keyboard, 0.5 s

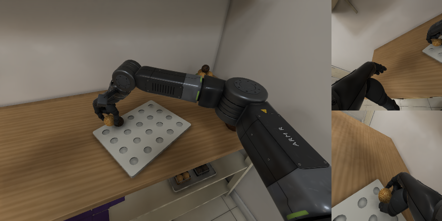R -205 374 392, 0 100 0, -95 0 32, 25, tips 15 18 124, 15 72 125, 7 43 71, -10 40 62, -21 39 56. L -338 209 97, 0 100 0, 68 0 -73, 96, tips 15 12 123, 21 -106 124, 4 -106 125, -13 -107 122, -28 -104 102. Base. Head -15 33. Camera 452, 2 63 77, 100 -3 0

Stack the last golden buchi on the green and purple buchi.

R> d112 r22 w21 e2 x15 index 0 -1 -1 middle 0 0 -4 ring 0 0 -3 little 0 1 -4 L> d1
